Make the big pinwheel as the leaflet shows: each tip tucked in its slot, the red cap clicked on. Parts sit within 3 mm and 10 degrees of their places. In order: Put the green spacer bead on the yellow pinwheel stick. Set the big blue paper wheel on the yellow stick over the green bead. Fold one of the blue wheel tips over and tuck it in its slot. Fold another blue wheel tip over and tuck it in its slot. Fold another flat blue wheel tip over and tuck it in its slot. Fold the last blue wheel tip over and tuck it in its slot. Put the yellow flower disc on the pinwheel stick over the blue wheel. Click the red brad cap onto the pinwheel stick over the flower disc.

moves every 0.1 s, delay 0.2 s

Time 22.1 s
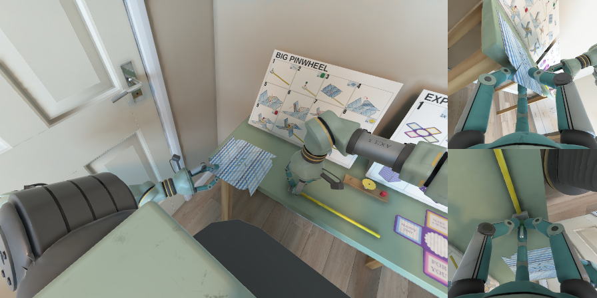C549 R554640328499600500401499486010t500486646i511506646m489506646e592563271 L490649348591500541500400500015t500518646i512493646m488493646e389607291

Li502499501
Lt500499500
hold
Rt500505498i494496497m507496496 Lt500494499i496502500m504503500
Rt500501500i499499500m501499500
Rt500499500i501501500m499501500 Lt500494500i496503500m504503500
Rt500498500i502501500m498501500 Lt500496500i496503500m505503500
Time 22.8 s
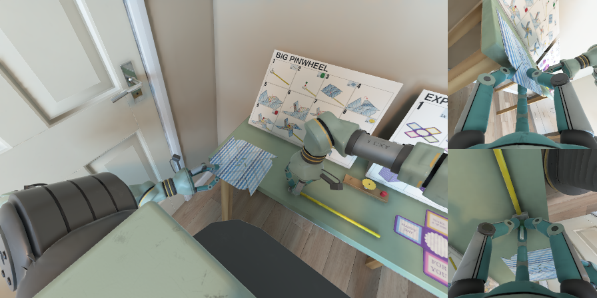C549 R554641328499600500401499486011t500485646i511506646m489506646e592564271 L490649348591500541500400500014t500515647i513492647m487492647e389607291

Rt500496499i503502499m497502499 Lt500496500i496503500
Rt500494500i506503500m493504500 Lt500495500i495502500m505502500
Rt500494500i506504500m493504500 Lt500500499i495503500m505503500
Lt500497498i497502498m504503498
Ri503502500 Lt500492496i492506494m509506494
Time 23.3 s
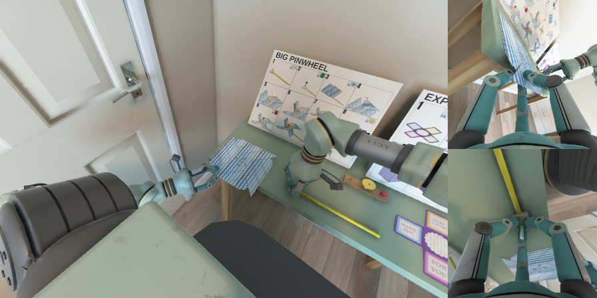C549 R555641328499600500401499486019t500481646i514508646m485508646e592564271 L490649348591500541500400500004t500510647i509495647m492495647e389607291

Lt500487493i486508489m514509489
R500496498 L500498499t500486493i485509489m515509489
R500488498 L500495499i485509490
R500479499 L500490499m515509489
R500469499 L500482499
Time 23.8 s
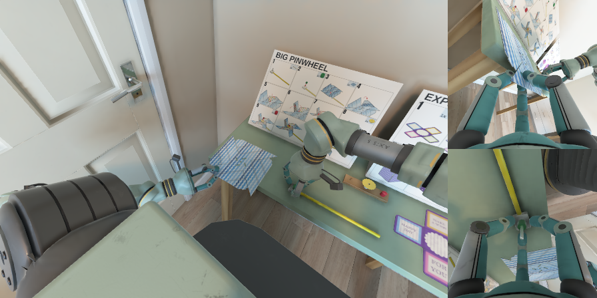C549 R554641328499600500401499486029t500477646i519512646m480511647e592564271 L490649348591500541500400500000t500508646i506496646m495496646e389607291

R500463499 L500474499
R501458499 L500467499
R500460499 L502463498
R500466499 L506461495e491488497
R500475499 L514464491500502500500e495494498
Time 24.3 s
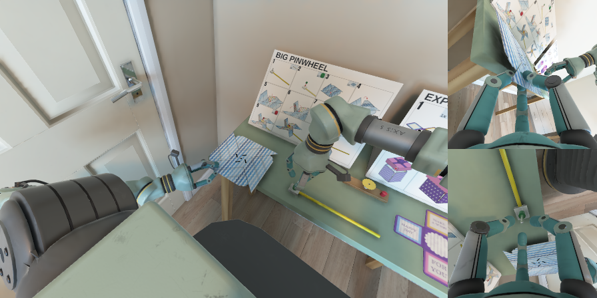C549 R555627328499600500401499486030t500477646i520512646m480511647e593553270 L490640348591500541500400500000t500508646i506496646m495496646e386602291

L527475484500505500500
L539486478500508500500
L547496474500509499500
L550500472500509499500
L550502471500510500500
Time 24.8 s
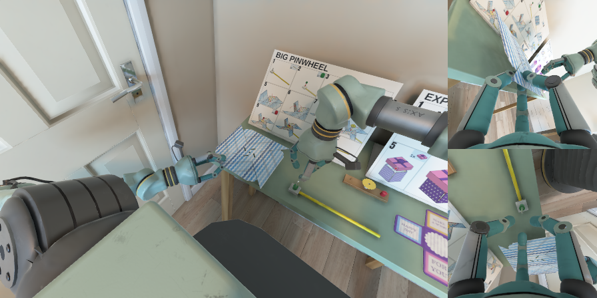C549 R555620329499600500401499486030t500477646i520512646m480511647e593549270 L500629343593500536500400500000t500508646i506496646m495496646e387604292

R500498498 L550502470500510501500
L550502471500510501500
L547502473500509500500
L539501478500508500500
L527500484500506500500
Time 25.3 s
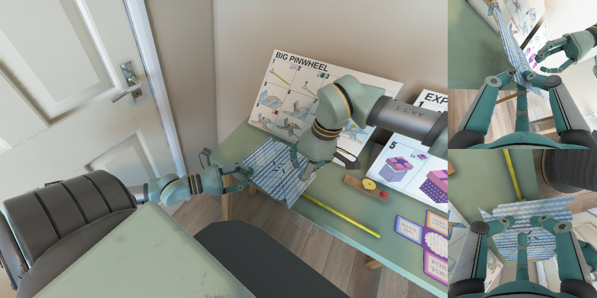C549 R555619329499600500401499486030t500477646i520512646m480511647e593549270 L519630332597500525500400501000t500508646i506496646m495496646e397613296

L515499490
hold
L502499497
hold
hold
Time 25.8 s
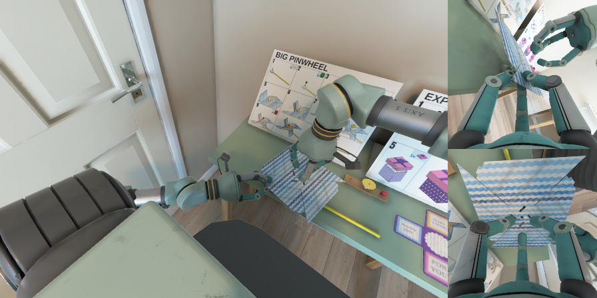C549 R554619329499600500401499486030t500477646i520512646m480511647e593549270 L530631326599500517500400501000t500508646i506496646m495496646e404619299

hold
L500502498
L500506497
L500507497
L500507498
L500506498
